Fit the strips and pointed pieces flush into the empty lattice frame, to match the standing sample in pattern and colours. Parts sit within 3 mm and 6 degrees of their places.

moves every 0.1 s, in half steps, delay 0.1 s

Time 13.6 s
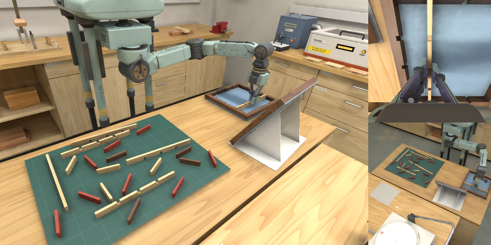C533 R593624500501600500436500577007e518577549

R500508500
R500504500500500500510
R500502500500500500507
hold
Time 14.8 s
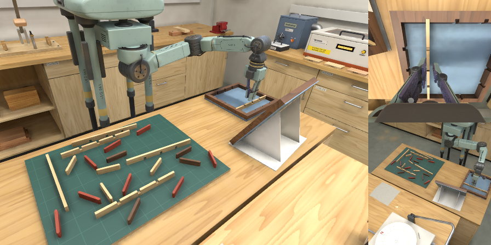C533 R585616495501600500436500577015e517573551

R401496448e480494522
R400500446e487498515
R400500446e490494510
R400500446e493492505
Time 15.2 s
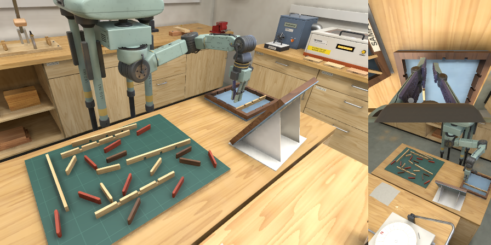C533 R565614484501600501436500577015e512570555

R401500448498502502500e496490501
R402502447e499488496
R400502446e506488489
R398502444e511486482
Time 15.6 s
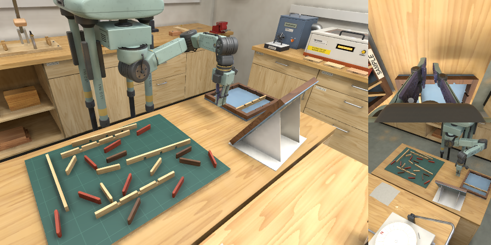C533 R544614472502600500437501577015e511568556

R402500445e516484475
R402500445e519482470
R400500446e521476461
R400500446e525474450
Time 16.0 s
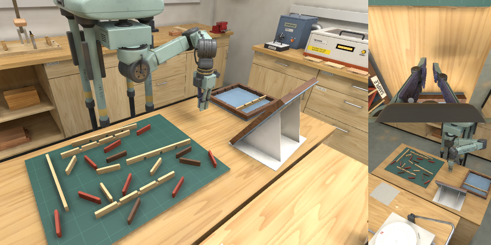C533 R521614460502600500437501577015e515562549

R398500444e528470444
R400500444498502502500e528466434
R400500444e538484422
R400500446e544498408
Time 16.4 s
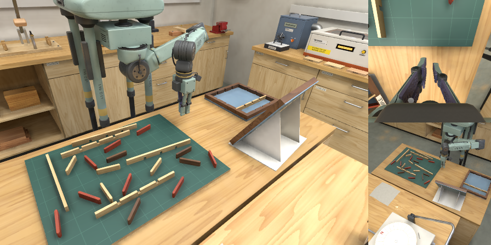C533 R503614449502600501437501578015e519557539

R400500446e545506392
R400500444e540502378
R400500444e534506367
R400500444500502502500e521498362
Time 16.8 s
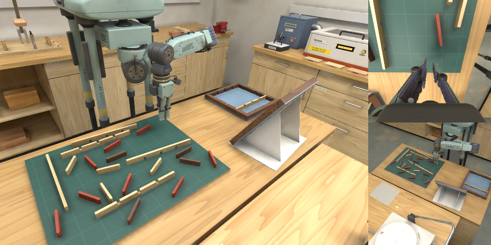C533 R482614438501600500437501578015e528556518

R398500444e511502353
R398500444e496500352
R400500446498500502500e485508354
R402500445e471510359
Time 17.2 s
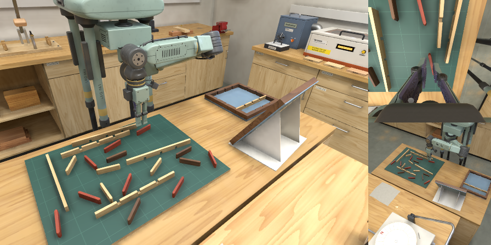C533 R461614426501600501438500578015e531556487

R402500445e459502367
R401500448e449512369
R402502447e441510381
R413508451
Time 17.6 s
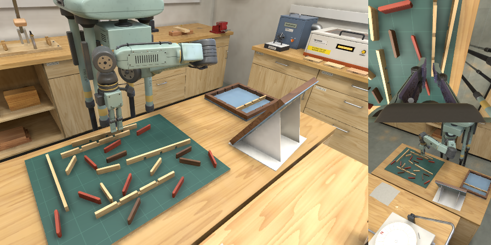C533 R440614415501600501438500578015e522557457

R434512464498502500500
R457516478
R482512489
R497504494
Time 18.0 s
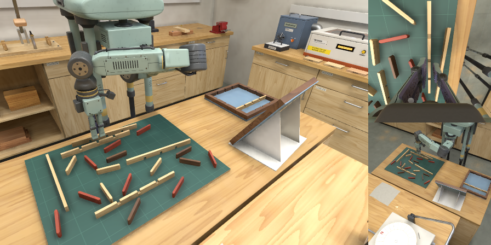C533 R428617408501600501439500579015e512557441

hold
hold
R500512500
R500526500
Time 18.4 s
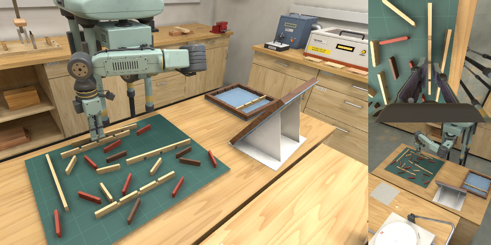C533 R428617407501600500439500579015e512557441

R500532500
R500532500e502506498
R500528500
R500522500
